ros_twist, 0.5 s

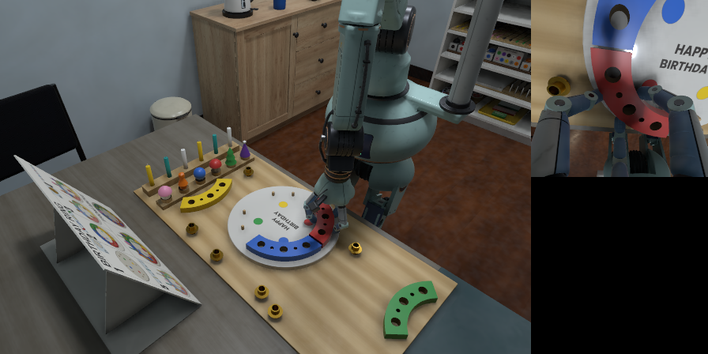R 341 133 44, -1 -3 -100, -39 -92 3, 50, tips 0 -32 146, 32 18 146, -26 16 145. Base. Camera 934 518 744, -54 -56 -63, -72 69 0

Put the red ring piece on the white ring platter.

twist: {linear: {x: 0.000, y: 0.000, z: -0.007}, angular: {x: 0.00, y: 0.00, z: 0.00}}
gripper: {position: 0.036}
thumb: {thumb_x: 0.000, thumb_y: -0.011, thumb_z: 0.004}
index: {index_x: 0.019, index_y: 0.013, index_z: 0.008}
middle: {middle_x: -0.010, middle_y: -0.001, middle_z: 0.004}
cmd_vel: {linear: {x: 0.000, y: 0.000}, angular: {z: 0.000}}
